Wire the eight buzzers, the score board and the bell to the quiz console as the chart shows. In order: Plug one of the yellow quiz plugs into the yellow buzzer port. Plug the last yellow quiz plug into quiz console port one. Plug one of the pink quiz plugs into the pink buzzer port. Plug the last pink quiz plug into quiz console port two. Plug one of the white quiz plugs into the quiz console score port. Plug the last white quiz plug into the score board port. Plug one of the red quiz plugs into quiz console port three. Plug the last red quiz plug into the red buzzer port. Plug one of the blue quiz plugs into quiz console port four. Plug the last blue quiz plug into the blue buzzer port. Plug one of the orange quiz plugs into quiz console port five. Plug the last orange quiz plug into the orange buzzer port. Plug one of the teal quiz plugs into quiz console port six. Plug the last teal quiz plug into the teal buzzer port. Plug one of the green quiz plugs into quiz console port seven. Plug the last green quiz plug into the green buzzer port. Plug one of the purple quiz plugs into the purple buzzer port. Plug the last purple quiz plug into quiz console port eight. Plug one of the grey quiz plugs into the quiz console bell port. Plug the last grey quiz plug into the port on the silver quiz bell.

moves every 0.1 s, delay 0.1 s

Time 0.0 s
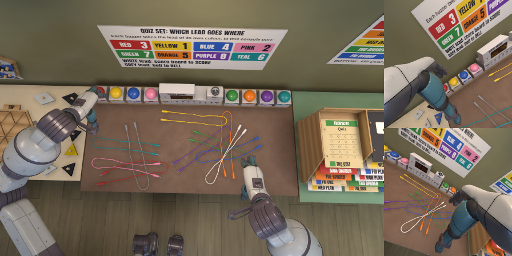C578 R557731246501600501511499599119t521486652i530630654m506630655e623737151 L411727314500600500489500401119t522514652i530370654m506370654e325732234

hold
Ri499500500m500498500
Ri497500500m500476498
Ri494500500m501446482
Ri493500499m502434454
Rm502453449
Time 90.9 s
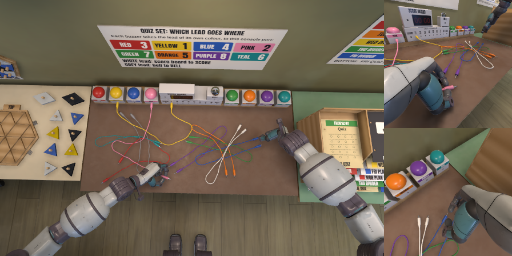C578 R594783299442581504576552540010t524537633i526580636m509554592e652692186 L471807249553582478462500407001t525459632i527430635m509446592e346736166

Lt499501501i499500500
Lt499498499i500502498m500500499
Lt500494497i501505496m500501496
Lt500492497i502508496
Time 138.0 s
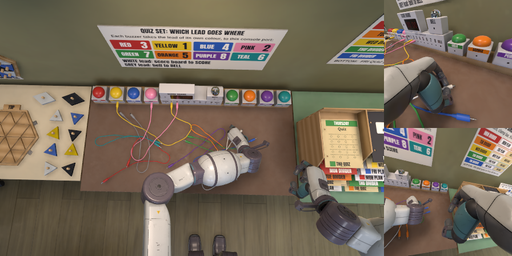C578 R600720246479598503543506590010t524537633i526580636m509554592e701669163 L571808307530590532573500432000t525454632i527429634m509444579e472722236

L500499500t501488495i502511494
L500496500t501489496i502510495e500494502
L500492501t501490496
L500487501t500494498i501506497m500500499
L499483498t500497499i500504498
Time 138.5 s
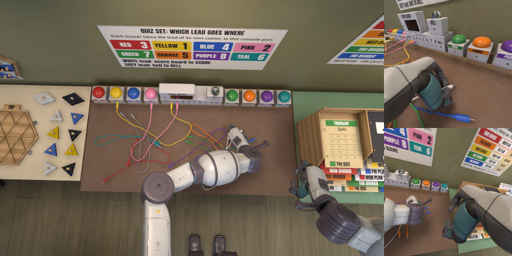C578 R600720247479598503543506590010t524537633i526580636m509554592e701669163 L571806307530590532573500432000t525454632i527429635m509444579e472719236

L497478497i501504498
L494474494e487484504
L490472491e484482504
L491476490t501497498e485485502
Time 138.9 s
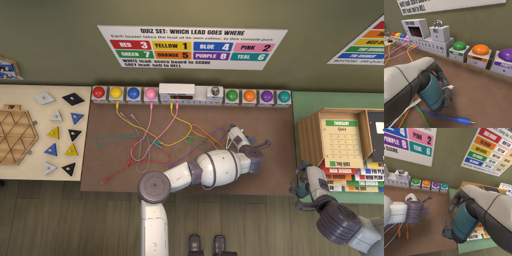C578 R600721246479598503543506590010t524537633i526580636m509554592e701669163 L569796305530590532573500432000t524454633i527429635m509444578e467714238

L493482492t501496498
L496491495t501495497i501506497m500500501
Lt500497499i500503498
hold
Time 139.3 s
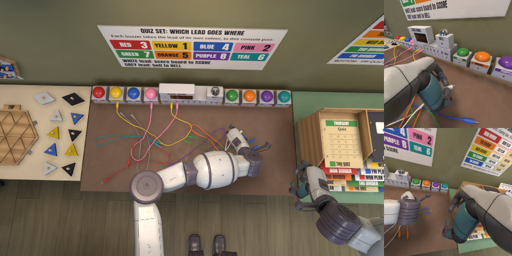C578 R600720246479598503543506590010t524537633i526580636m509554592e701669163 L566790302530590532573500432000t525454633i527429635m509444578e464712238

Lt501497499
hold
hold
hold
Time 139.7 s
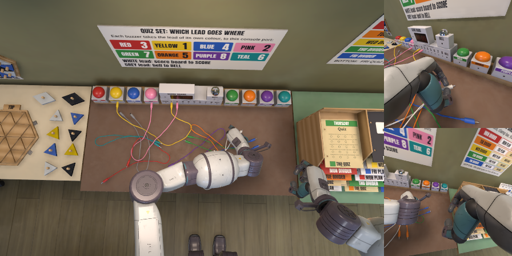C578 R600720246479598503543506590010t524537633i526580636m509554592e701669163 L566790302530590532573500432000t525455633i527429635m509444579e464712238

L500500500
hold
hold
Lt501495497i501506497m500500501
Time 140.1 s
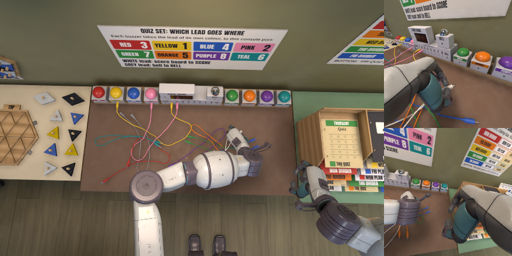C578 R600720246479598503543506590010t524537633i526580636m509554592e701669163 L566790302530590532573500432000t525455633i527429635m509444579e464712238

Lt501492496i502508496
hold
Lt501491496i502509496m500500499
hold
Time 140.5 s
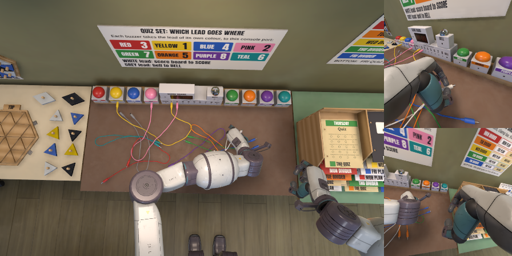C578 R600720246479598503543506590010t524537633i526580636m509554592e701669163 L566790302530590532573500432000t525454633i528429635m509444579e464712238

hold
hold
R494507507499502501500 L489498503498498498500
R487516514498503502500 L475495506496496496500e476497496
R478526524497505503500 L458492511494494493500t501490495i501510494e460494493
